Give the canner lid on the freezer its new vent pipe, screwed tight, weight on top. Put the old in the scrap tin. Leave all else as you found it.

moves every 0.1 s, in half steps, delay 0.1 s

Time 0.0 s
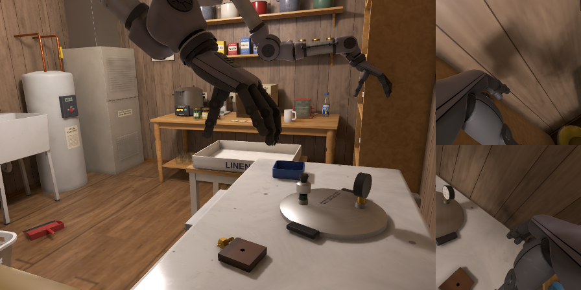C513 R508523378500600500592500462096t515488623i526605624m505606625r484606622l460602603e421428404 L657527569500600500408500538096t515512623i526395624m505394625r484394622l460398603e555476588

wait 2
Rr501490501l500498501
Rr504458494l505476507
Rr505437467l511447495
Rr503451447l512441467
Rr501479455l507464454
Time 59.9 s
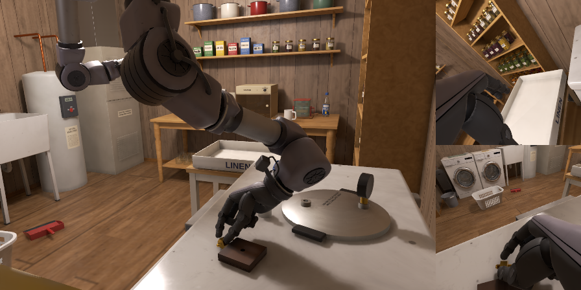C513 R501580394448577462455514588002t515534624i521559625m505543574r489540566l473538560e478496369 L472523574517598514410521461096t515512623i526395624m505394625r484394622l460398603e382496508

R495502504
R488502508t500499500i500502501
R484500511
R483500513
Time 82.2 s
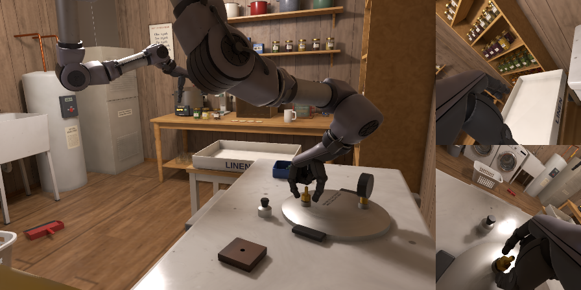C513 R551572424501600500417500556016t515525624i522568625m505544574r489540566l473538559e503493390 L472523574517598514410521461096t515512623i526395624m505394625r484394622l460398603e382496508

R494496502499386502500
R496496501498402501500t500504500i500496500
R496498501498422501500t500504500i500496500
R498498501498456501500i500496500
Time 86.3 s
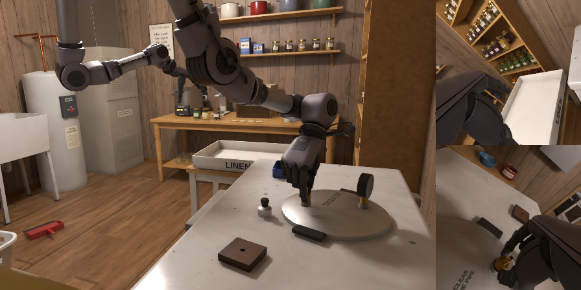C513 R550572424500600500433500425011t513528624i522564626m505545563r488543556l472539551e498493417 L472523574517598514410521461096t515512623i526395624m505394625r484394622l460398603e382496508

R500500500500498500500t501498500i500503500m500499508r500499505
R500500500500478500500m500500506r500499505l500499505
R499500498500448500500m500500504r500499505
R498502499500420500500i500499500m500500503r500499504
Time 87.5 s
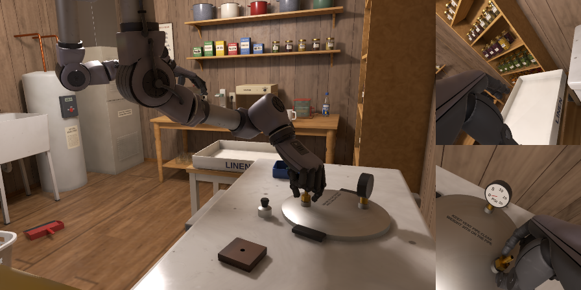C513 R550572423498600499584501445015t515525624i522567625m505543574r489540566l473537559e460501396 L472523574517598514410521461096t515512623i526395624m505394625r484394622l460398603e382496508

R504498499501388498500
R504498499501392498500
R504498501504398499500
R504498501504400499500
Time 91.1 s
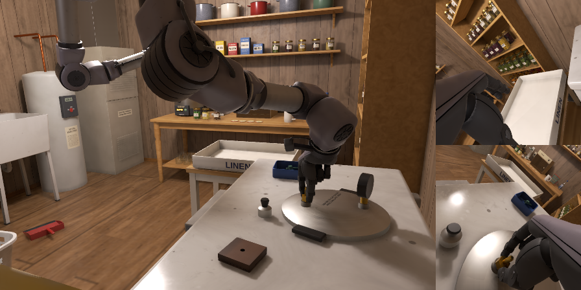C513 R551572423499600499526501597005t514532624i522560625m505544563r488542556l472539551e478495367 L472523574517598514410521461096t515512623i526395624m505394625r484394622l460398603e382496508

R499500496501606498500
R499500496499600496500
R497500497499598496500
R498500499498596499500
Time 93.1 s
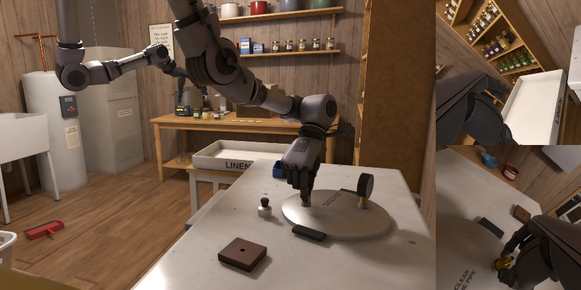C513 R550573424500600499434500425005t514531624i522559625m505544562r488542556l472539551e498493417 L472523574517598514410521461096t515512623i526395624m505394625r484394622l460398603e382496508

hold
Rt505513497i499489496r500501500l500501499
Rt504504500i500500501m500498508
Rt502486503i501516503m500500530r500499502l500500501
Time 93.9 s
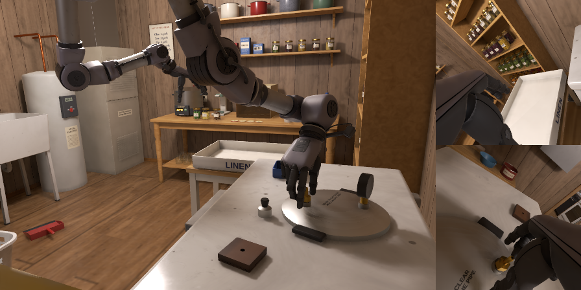C513 R550572424500600500434500425085t515494625i525598626m505589625r489540564l473538557e498493417 L472523574517598514410521461096t515512623i526395624m505394625r484394622l460398603e382496508

Rt500493498i501507498m500517500
Rl500500501
R500500500500496500500t500505501i500501499m500499499
R500500500500474500500t500510501i500496500m500492499
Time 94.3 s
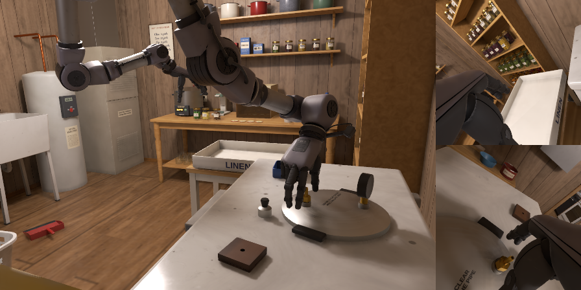C513 R550572424500600500435500424096t515489623i526603625m505604625r489540566l473538559e497493417 L472523574517598514410521461096t515512623i526395624m505394625r484394622l460398603e382496508

R501500502500444500500t500512501i499493500m500489500
R499500502500416500500t500511500i499493499m500490500
R500500500500400500500t500510500m500490500
R499500498499392498500t500511500i499494499m500489500
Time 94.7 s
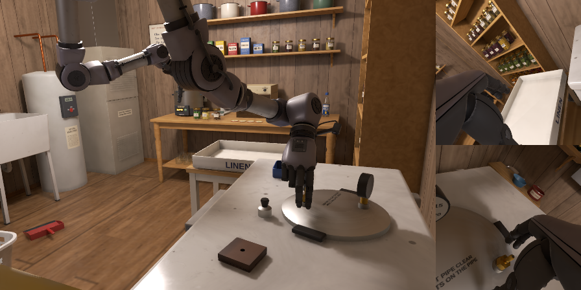C513 R550572424499600500486500401073t515504624i525592626m505591625r489540566l473538559e485497416 L472523574517598514410521461096t515512623i526395624m505394625r484394622l460398603e382496508

R500500500499388498500t500511500i499492500m500489500
R500500500499388498500t500511500i499490500m500489500
R500500500501390498500t500510500i499490500m500489500
R500500500501388498500t500509500i499490500m500489500
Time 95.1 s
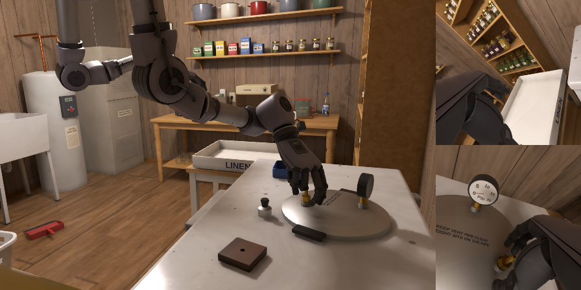C513 R550572424499600500564501423047t515517624i524581625m505576625r489540566l473538559e466501405 L472523574517598514410521461096t515512623i526395624m505394625r484394622l460398603e382496508

R499498498501390498500t500508500i499490500m500495500
R499498498501390498500t500502500m500496500
R499500498501392498500t500503500i500495500
R500500500502394499500i500499500
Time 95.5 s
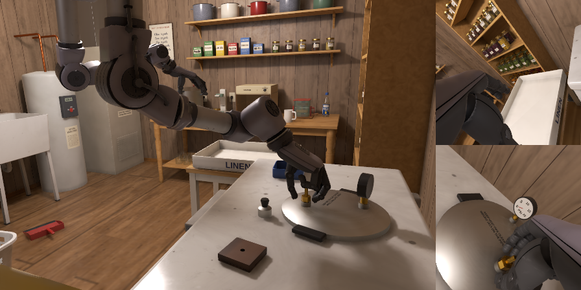C513 R550573424499600499600501494032t515523624i523571625m505569625r489540566l473538559e457500389 L472523574517598514410521461096t515512623i526395624m505394625r484394622l460398603e382496508

R502498499502400499500t501513497i500494499m500494498r500500498l500500498
R502498499504404499500t500501500i500499500m500499500r500500499l500500501
R501498498504404499500t500508498i500494499m500496499r500500499l500500499
R501498498502400499500t499494501i500501500m500503501r500500501l500500501
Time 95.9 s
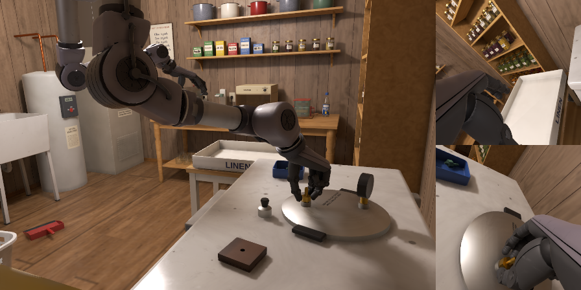C513 R550573424500600499578500562022t516530623i522568625m505566625r489540565l473537559e464498374 L472523574517598514410521461096t515512623i526395624m505394625r484394622l460398603e381496508

R502498499502398499500i500501500
R502498501502396501500m500503501
R502496499501392502500
R502496501501390502500
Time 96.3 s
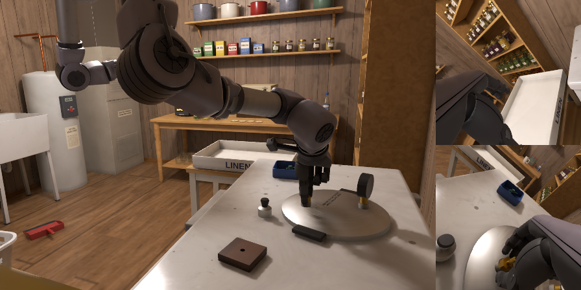C513 R550573423501600499512501599028t515525624i522568625m505569625r489540566l473537560e482494367 L472523574517598514410521461096t515512623i526395624m505394625r484394622l460398603e382496508

R502498501501388504500
R502496501501388504500
R502496499501390502500
R502498499501390502500t500502500i500499500m500497500
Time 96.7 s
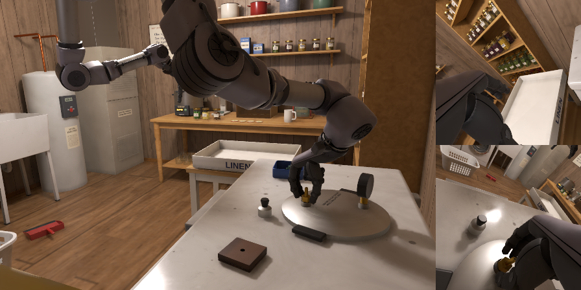C513 R550572423501600500434501576029t515525624i522568625m505569625r489540566l473537560e499494382 L472523574517598514410521461096t515512623i526395624m505394625r484394622l460398603e382496508

R502498501499390502500t500505500i500496500m500495500
R502496501499396502500m500495500
R501496502499412502500t500504500i500496500m500495500
R500498500498438501500t500503500i500496500m500495500
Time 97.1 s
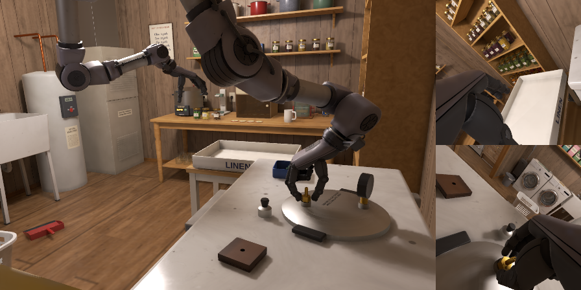C513 R551572423500600501401500511019t515530624i522564625m505563625r489540566l473537560e507491403 L472523574517598514410521461096t515512623i526395624m505394625r484394622l460398603e382496508

R500498500498468501500t500503500i500496500m500495500
Rt500504500i500496500m500500499
Rt500502499i500499500m500498499
Rt501515495i499493497m500491496r500500498l500500498
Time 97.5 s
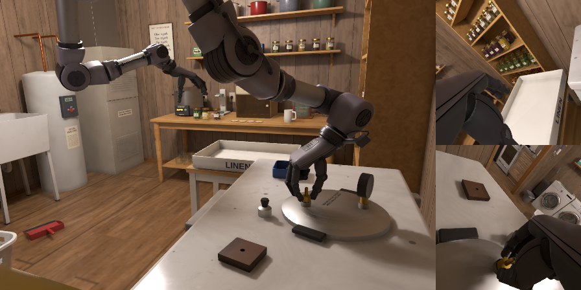C513 R551572423500600501400500497015t515531624i522562626m505561625r489540566l473537560e507491406 L472523574517598514410521461096t515512623i526395624m505394625r484394622l460398603e382496508

Rt503524490i499488495m500486494r500500497
Rt503523491r500500497l500500497
R501498498r500500497
Rr500500497l500500498
Rt503523491i499488496r500500497l500500498
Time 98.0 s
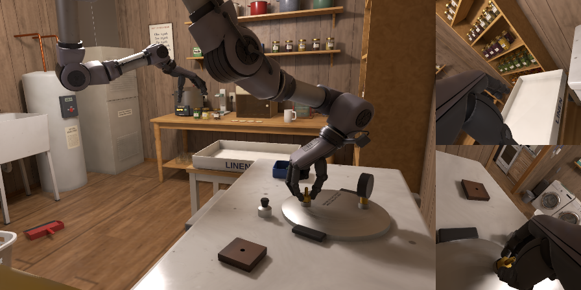C513 R551572423500600501400500497012t515533624i522561625m505559625r489540562l473538556e507491406 L472523574517598514410521461096t515512623i526395624m505394625r484394622l460398603e382496508

Rt503526489i499486495m500487494r500500497l500500498
Rt504530487i499485494m500485493r500501497l500500498
Rt504532486i499483494m500484492l500501498
R499498498500522500500r500501498l500501498
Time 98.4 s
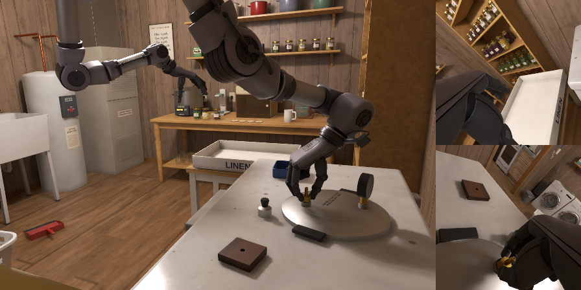C513 R551572423500600501400500497012t515533624i522561625m505559625r488541558l473538554e507491406 L472523574517598514410521461096t515512623i526395624m505394625r484394622l460398603e382496508

R499498498500552500500r500501498l500501498
R499500496500580500500t505531485r500501499
R499500498500602500500
R499500498500612500500r500501500l500501499
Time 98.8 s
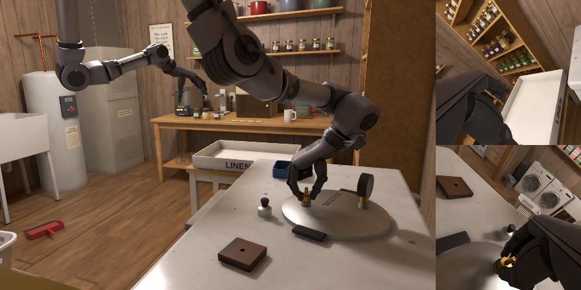C513 R551572423500600500409500542011t513534624i522561625m505558625r488542556l473539552e504493392 L472523574517598514410521461096t515512623i526395624m505394625r484394622l460398603e381496508

R499500498500612500500
R498500501500616500500
R498500501500614500500
R498500501502614499500
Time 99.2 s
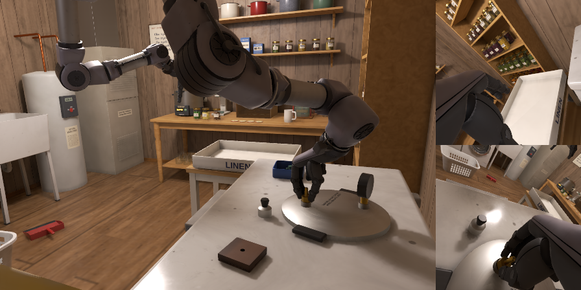C513 R551572423500600499471501596011t514534623i522561625m505558625r488543556l472540551e490494371 L472523574517598514410521461096t515512623i526395624m505394625r484394622l460398603e381496508

R498500501502614499500
R499500502502612499500
R501500502500606500500
R501498502500604500500
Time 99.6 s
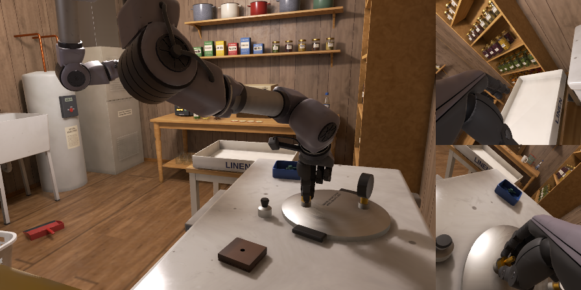C513 R551572423499600500551501586011t514534623i522561625m505558625r488543556l472540551e471496369 L472523574517598514410521461096t515512623i526395624m505394625r484394622l460398603e382496508

R501498502499598498500
R501498504499596498500
R501498504499596498500t506531486i499483493l500501500
R501498504500598500500
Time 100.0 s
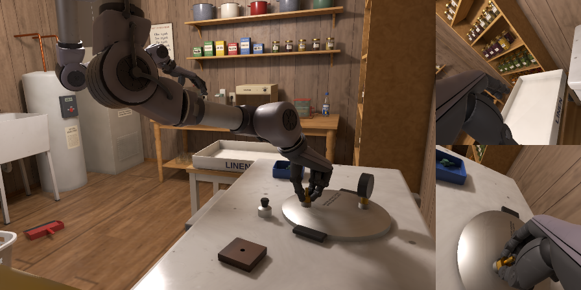C513 R551572423499600500596501529011t514534623i522561625m505558625r488543556l472540551e459499382 L472523574517598514410521461096t515512623i526395624m505394625r484394622l460398603e382496508

R501500504500604500500
R503500503500612500500
R503502503500610500500
R503508503498608501500
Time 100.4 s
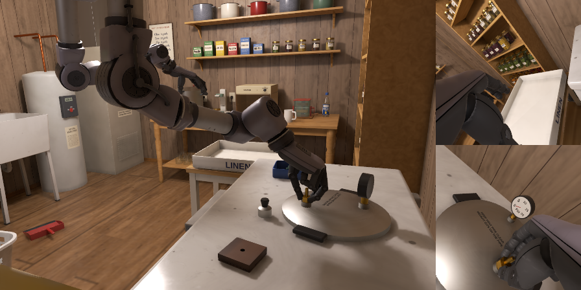C513 R551572423500600501587501451011t514533624i522560625m505558625r488543556l472541551e462501399 L472523574517598514410521461096t515512623i526395624m505394625r484394622l460398603e382496508

R503508503498592501500
R503506503500578500500
R501506502500570500500t509532485i499485494m500486493
R501506502501566502500
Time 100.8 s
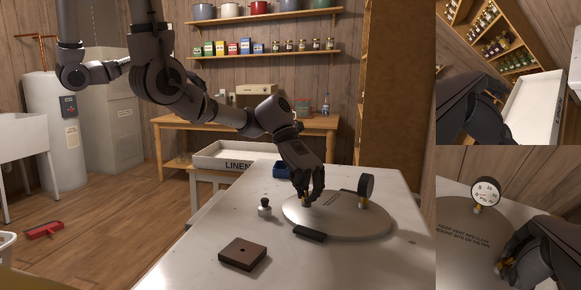C513 R551573423500600500539500408010t511534623i522559624m505558625r488543556l472541551e474500410 L472523574517598514410521461096t515512623i526395624m505394625r484394622l460398603e382496508

R500506500501566502500
R500506500500566500500t513532485m500484492
R500506500500558500500
R500506500501546502500
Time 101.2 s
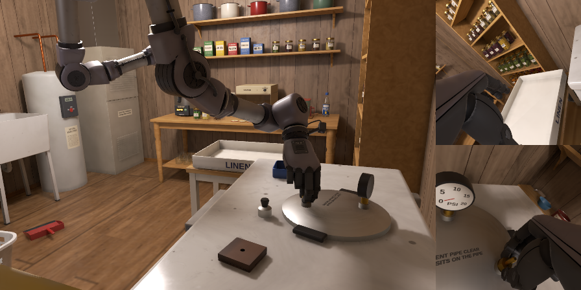C513 R551573423500600500492500400010t509534623i521559624m505559625r488543556l472541551e485497416 L472523574517598514410521461096t515512623i526395624m505394625r484394622l460398603e382496508

R500506500501532502500t517532485
R498506501501518502500t515528488i499489495m500486493
R498504501502510499500t508512497i500496499m500494498
R499502502502508499500t501500500i500501500m500499500
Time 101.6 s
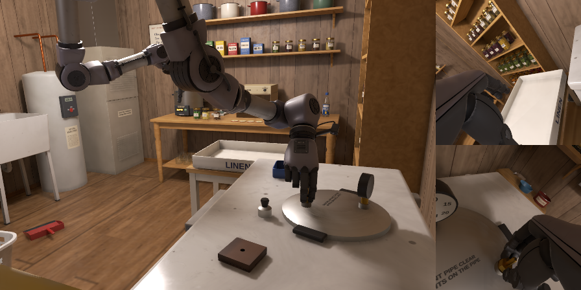C513 R551573423500600500474500403010t506534623i521558624m505560625r488543556l472541551e489496416 L472523574517598514410521461096t515512623i526395624m505394625r484394622l460398603e382496508

R499498502t501499500i500501500m500501500
R499498502i500501500
R499498502500502500500t502500500i500501500
Rt502498500i500502500m500501500
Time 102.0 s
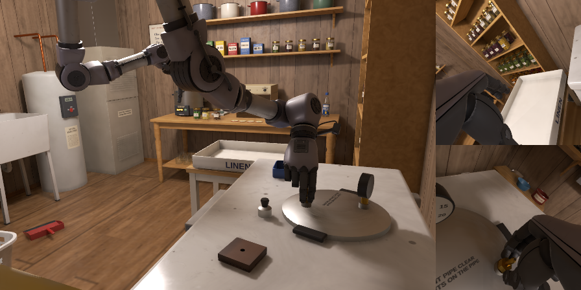C513 R551572423500600500471500404014t506532623i522560624m505562625r488543556l472541551e489496416 L472523574517598514410521461096t515512623i526395624m505394625r484394622l460398603e382496508

Rt504493500i501506500m500506499r500499502l500499502
Rt507490501i501511500m500509499r500499505l501498505
Rt506493501m500507500r500498506l501497506
Rt504498501i500504501m500503501r500498506l500498505
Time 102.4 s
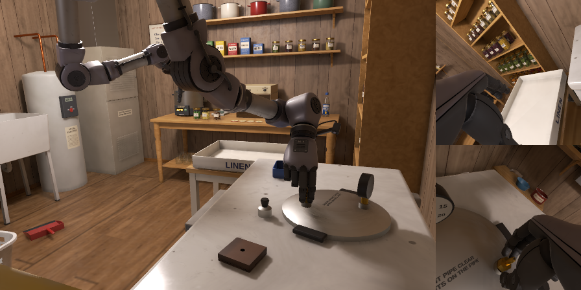C513 R551572423500600500471500404030t511524624i522569625m505569624r488541560l473539554e489496416 L472523574517598514410521461096t515512623i526395624m505394625r484394622l460398603e382496508

Ri500499501r500499505l500500504
Rt501501500l500500502
hold
Rt501500500
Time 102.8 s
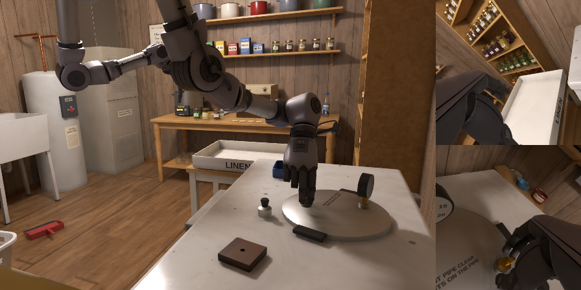C513 R551572423500600500471500404031t515524624i523570626m505570625r489540566l473537559e489496416 L472523574517598514410521461096t515512623i526395624m505394625r484394622l460398603e382496508

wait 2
R500478500500486500500l500500501
R498458501500468500500
R492454500500452500500
R486462502500442500500
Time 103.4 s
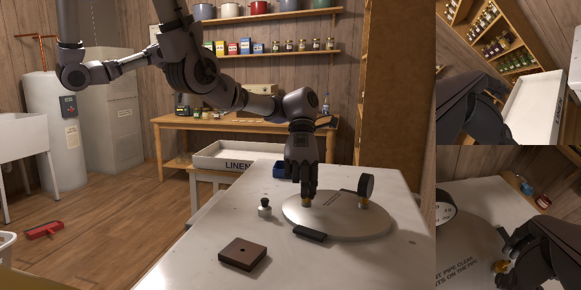C513 R551566423500600500486500401031t515524624i523570626m505570625r489540566l473537560e482498414 L472523574517598514410521461096t515512623i526395624m505394625r484394622l460398603e382496508

R482472503500436500500
R478482504500436500500
R476488503499436498500
R474494503499436498500
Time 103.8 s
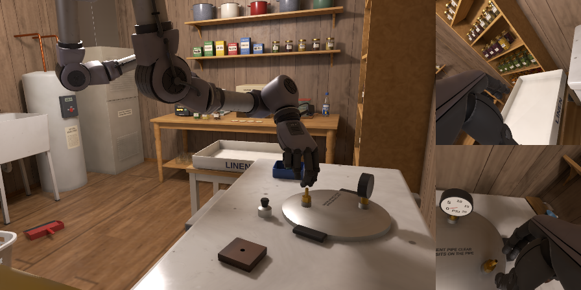C513 R547561424499600501533501406031t515524624i523570626m505570625r489540566l473537560e465500409 L472523574517598514410521461096t515512623i526395624m505394625r484394622l460398603e382496508

R471500502500436500500
R474502503500436500500
R474506503500434500500
R474510503501434498500
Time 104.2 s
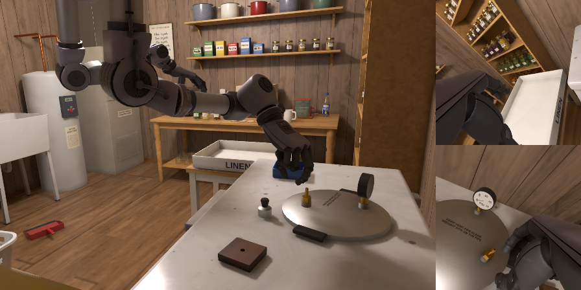C513 R541560425499600500574501433031t515524624i523570626m505570625r489540566l473537560e451499402 L472523574517598514410521461096t515512623i526395624m505394625r484394622l460398603e382496508

R476512503501438498500
R476514503502438499500
R476514503502436499500
R475514501502436499500
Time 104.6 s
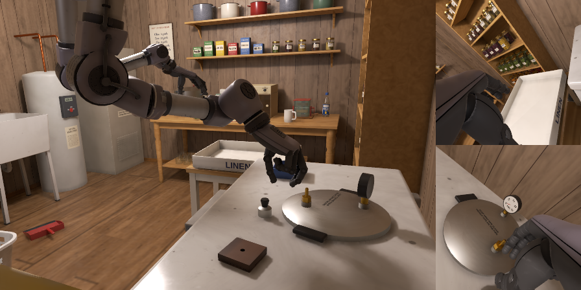C513 R536563426500600500597500475031t515524624i523570626m505570625r489540566l473537560e441497393 L472523574517598514410521461096t515512623i526395624m505394625r484394622l460398603e382496508

R475514501500434500500
R478514502500436500500
R478512502502436499500
R475512501502436501500
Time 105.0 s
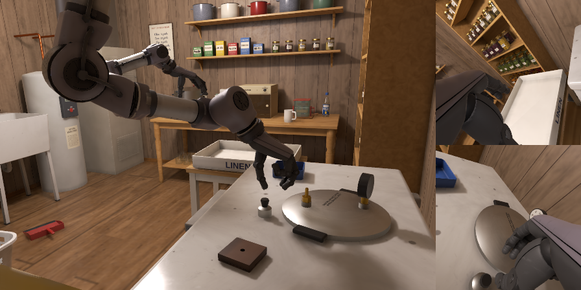C513 R531566426500600500597500524031t515524624i523570626m505570625r489540566l473537560e438495383 L472523574517598514410521461096t515512623i526395624m505394625r484394622l460398603e382496508

R478510502501444502500
R482506503500454500500
R488504501500472500500
hold
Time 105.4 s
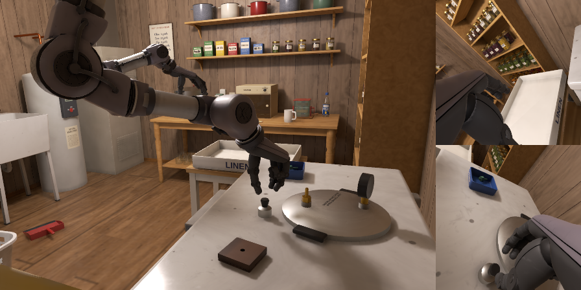C513 R526568427500600500581500559031t515524624i523570626m505570625r489540566l473537560e439494376 L472523574517598514410521461096t515512623i526395624m505394625r484394622l460398603e382496508

hold
hold
R501514502
R502526501t500501500i500498500m500498500
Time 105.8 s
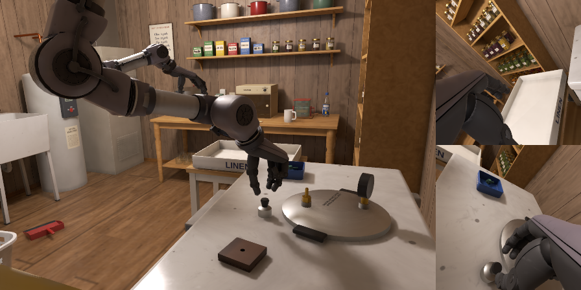C513 R526568427500600500580500560031t515524624i523570626m505570625r489540566l473537560e440494377 L472523574517598514410521461096t515512623i526395624m505394625r484394622l460398603e382496508

R501530502t500504500i499494500m500495500
R501528502m500495500
R501528502t500504501i499494500m500494500
R500524500t500504501i499494500m500494500
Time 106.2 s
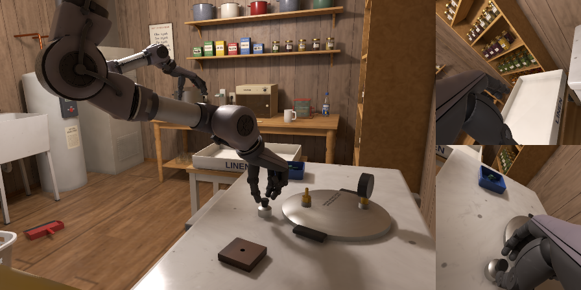C513 R526575427500600500580500560023t515527624i522564626m505565626r489540566l473537560e442495378 L472523574517598514410521461096t515512623i526395624m505394625r484394622l460398603e382496508

Rt500504500i499494500m500494500
R500504500t500506500i499494500m500494500
Rt500507500i500499500m500494500
R500500500t500502499i500497499m500499499
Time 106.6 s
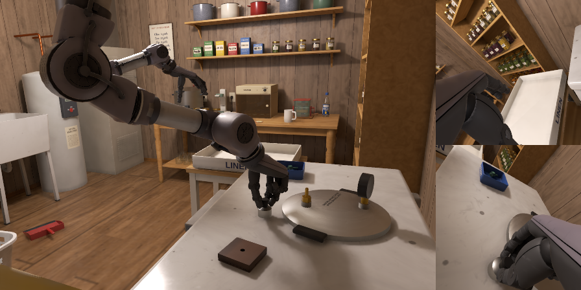C513 R526577427500600500580500560013t515530625i521559626m505558626r489540566l473537560e442495379 L472523574517598514410521461096t515512623i526395624m505394625r484394622l460398603e382496508

Rt501507497i500495498m500499498l500500499
Rt501511496i499493498m500496498r500500497l500500497
R502496499
R508478500r500500497l500500497
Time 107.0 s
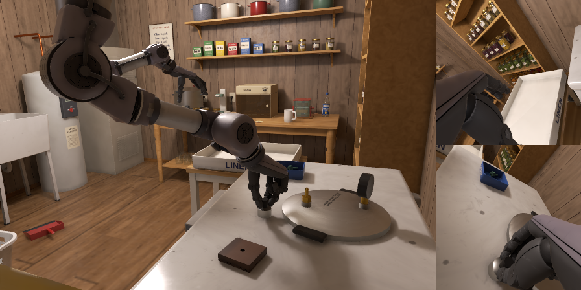C513 R526577427500600500580500560011t515532624i521558626m505558625r489540564l473538558e442495378 L472523574517598514410521461096t515512623i526395624m505394625r484394622l460398603e382496508

R518456497m500496498r500500497l500500498
R540432495502498499500l500500498
R562418490r500500497l500500498
R580420487
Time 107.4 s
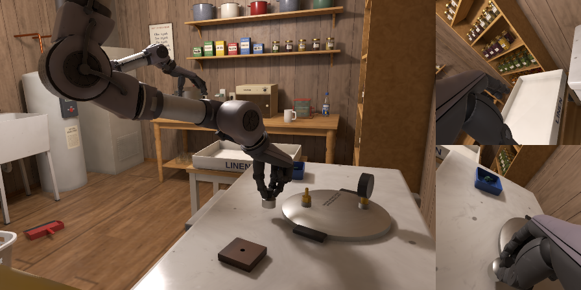C513 R532566426500600501579500561011t515531624i521558626m505558625r489540561l473538555e447495372 L472523574517598514410521461096t515512623i526395624m505394625r484394622l460398603e381496508

R584434488r500501497l500501498
R572464489
R554492492
R528504496r500501499l500501498
